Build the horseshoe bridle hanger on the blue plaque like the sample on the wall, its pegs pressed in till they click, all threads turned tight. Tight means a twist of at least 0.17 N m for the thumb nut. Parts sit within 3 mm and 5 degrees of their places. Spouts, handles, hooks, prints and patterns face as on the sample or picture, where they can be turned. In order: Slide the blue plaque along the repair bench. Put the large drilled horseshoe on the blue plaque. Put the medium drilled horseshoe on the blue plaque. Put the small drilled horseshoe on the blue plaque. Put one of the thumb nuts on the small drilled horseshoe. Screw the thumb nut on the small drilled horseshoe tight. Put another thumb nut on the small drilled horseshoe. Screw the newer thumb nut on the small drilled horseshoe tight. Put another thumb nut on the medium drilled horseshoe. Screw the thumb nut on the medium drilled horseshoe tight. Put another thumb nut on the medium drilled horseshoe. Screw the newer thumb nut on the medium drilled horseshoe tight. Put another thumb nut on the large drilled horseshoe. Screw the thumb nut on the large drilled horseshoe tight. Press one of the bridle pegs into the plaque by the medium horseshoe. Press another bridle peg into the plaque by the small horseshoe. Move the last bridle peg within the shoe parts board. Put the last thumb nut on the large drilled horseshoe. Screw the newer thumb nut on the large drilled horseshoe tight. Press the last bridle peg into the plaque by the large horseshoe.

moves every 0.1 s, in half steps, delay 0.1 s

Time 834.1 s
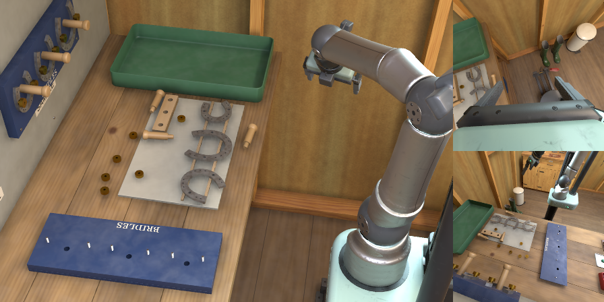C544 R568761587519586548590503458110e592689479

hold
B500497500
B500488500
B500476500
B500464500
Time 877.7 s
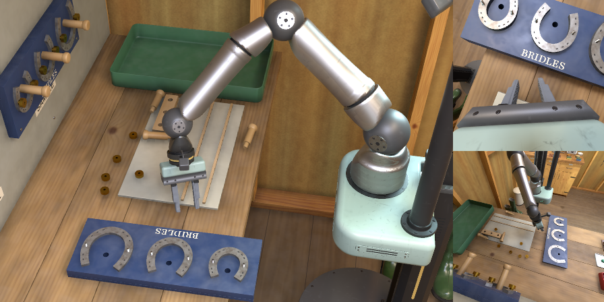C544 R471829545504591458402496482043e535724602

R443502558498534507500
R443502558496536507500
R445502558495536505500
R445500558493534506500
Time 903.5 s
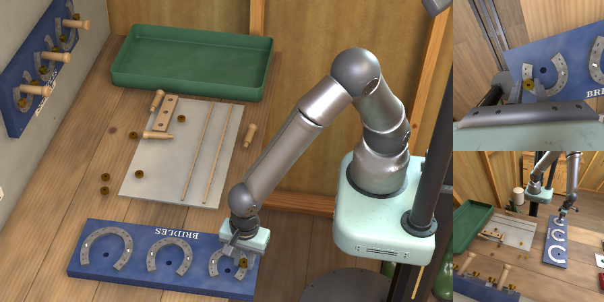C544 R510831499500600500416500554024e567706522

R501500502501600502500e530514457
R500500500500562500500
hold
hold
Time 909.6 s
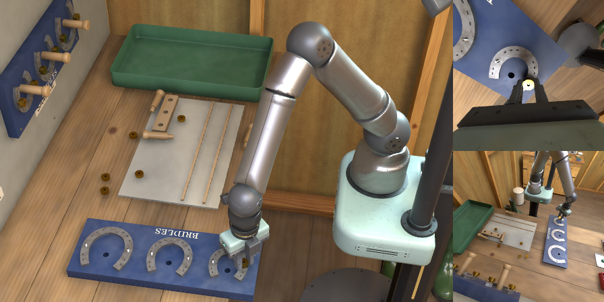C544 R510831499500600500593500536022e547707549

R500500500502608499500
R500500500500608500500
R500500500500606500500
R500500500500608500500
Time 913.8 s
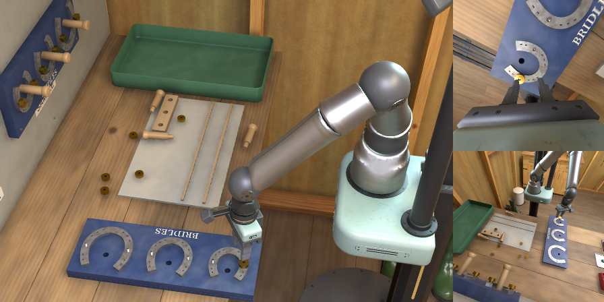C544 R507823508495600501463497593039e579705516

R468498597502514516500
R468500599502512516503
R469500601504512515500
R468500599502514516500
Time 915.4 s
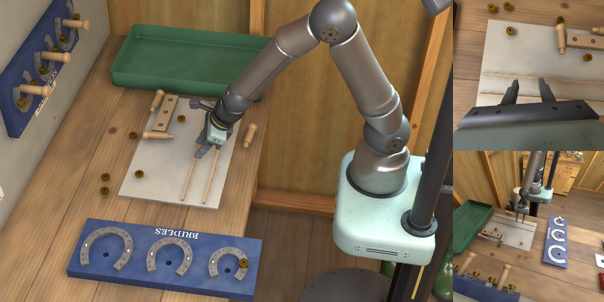C544 R479821595451586511505490599042e557699565

R470498591498510515500
R468496593498510517500
R468494599496510518500e462524530
R468496599496510518500e465526540
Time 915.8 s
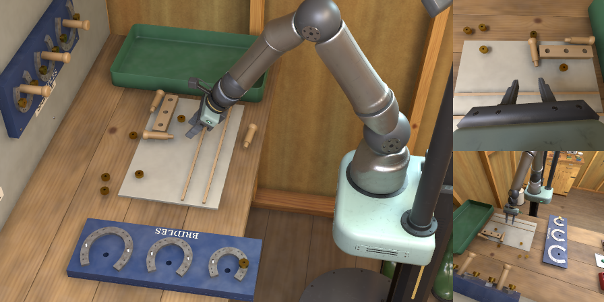C544 R471821616442580514514494599042e548704571

R470498599496510518500
R470500591496510518500
R475512577498508515500
R483530560499506511500
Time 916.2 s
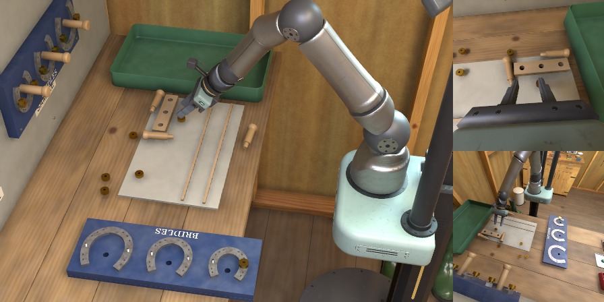C544 R465822636433573516522499598042e540711580

R489536538500504506500
R496532516
R501522502
R499514498
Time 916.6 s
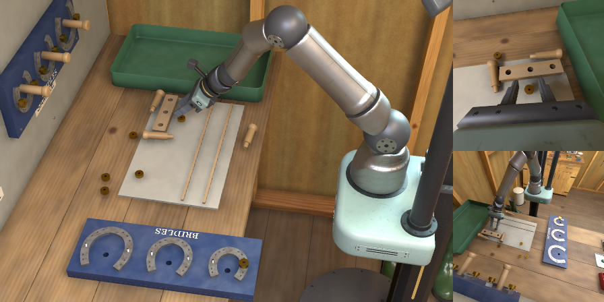C544 R464829641432571517523500597042e534717583

hold
R499502498
hold
hold
hold
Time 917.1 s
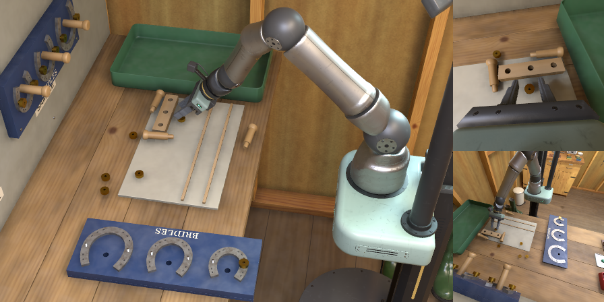C544 R463830641432571517524500597042e533718582

hold
R500508500
R502516499
R502526499500498500500
R502530499
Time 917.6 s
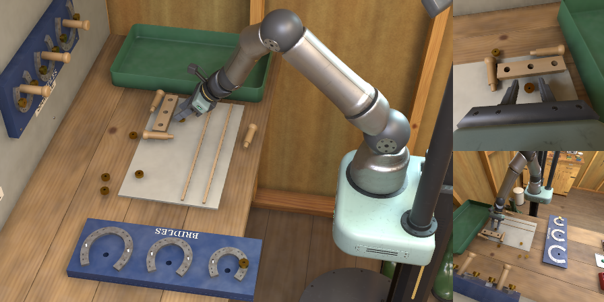C544 R464833641432571516523500597042e531720583

R500524500
R500516500
hold
R500502500
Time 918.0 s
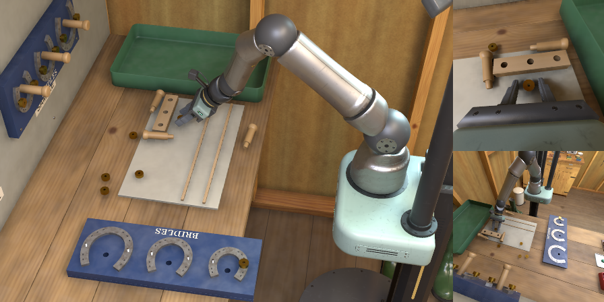C544 R464837641432571516523500597042e529723583

R500500500500500500460
hold
hold
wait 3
R500488500
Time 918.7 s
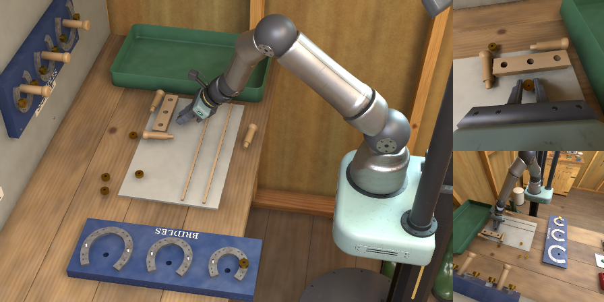C544 R464837641432571516523500597024e529723583

R501472498
R505458478500494500500
R507452455500488500500
R509464425500482500500
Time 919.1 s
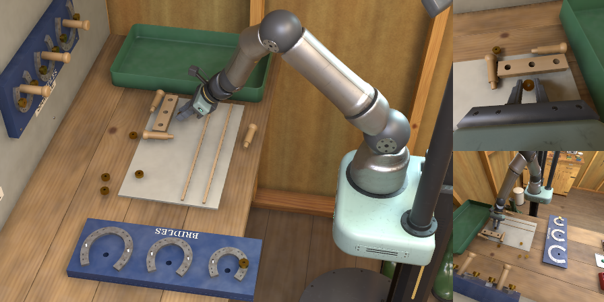C544 R464830638431571514520500598024e535716581

R516484403498474501500
R517496392498472501500
R517498392500472500500
R519498390500472500500e517482462
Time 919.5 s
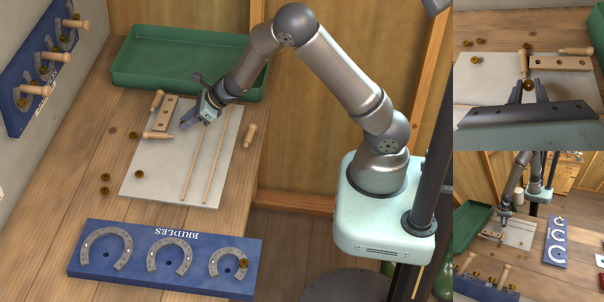C544 R469826613429571499498500600024e541709574

R519500390500472500500
R519500390500472500500
R519498390499472498500
R519498390499472498500
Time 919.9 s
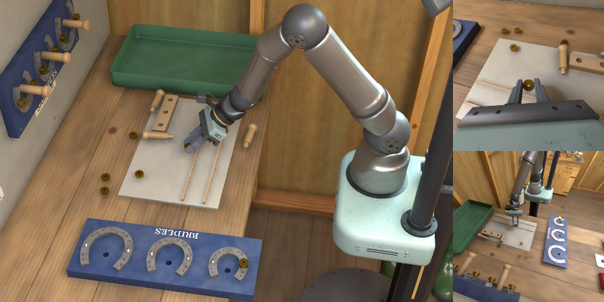C544 R473826591431571486479500598024e545706566

R519498392498472501500
R521498389498470501500
R521498389500472500500
R519498390500472500500
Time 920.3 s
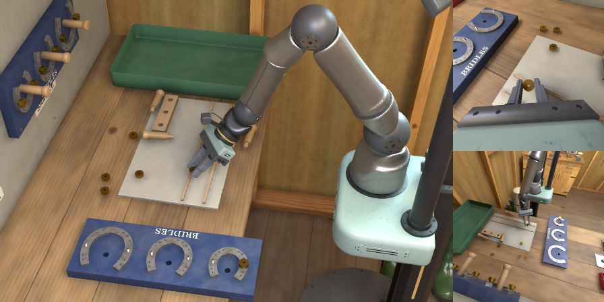C544 R477825567436571471458500591024e550703560

R519498392500472500500
R522498393500472500500
R523498391500472500500
R521498391499472498500
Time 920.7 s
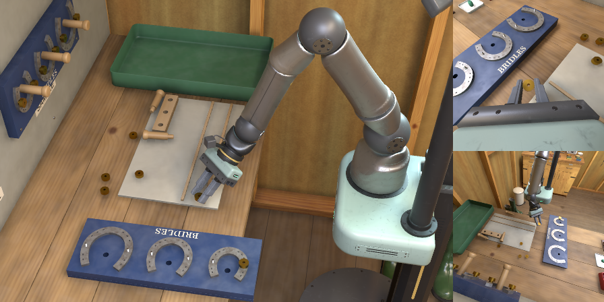C544 R483825539445571457438499578024e553702554

R521498391499472498500
R522498393498472501500e505504466
R522498393498472501500
R520498404500474500500
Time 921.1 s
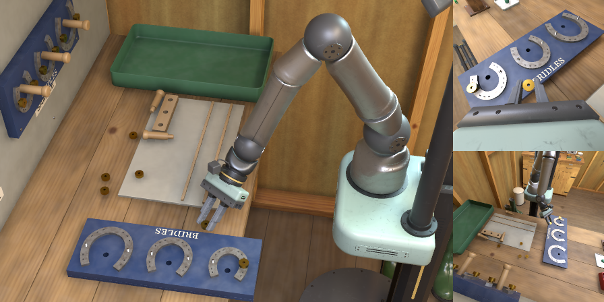C544 R488825515456571445422500563024e554702547

R516498419500478500500
R512498443500484500500
R507500465500490500500
R504502484
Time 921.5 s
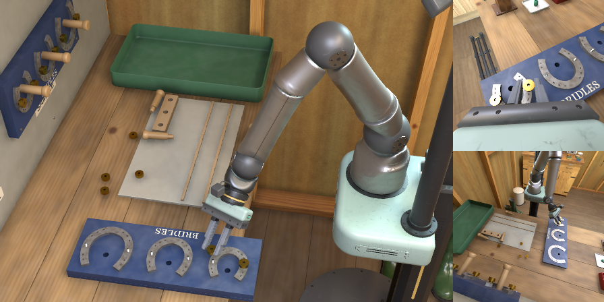C544 R490824502463571441415500553024e554703544

R501504496
hold
hold
hold
